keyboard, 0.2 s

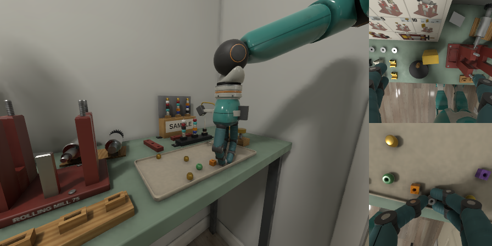R 100 144 293, -1 100 0, 60 0 80, 3, tips 0 -12 145, 12 8 147, -12 10 147. L -421 -135 124, 0 100 0, 83 0 56, 126, tips 0 75 145, 12 -74 147, -12 -74 147. Base. Head -34 10. Camera 945, 0 18 98, 100 0 0

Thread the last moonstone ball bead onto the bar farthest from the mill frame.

R> r1 x3
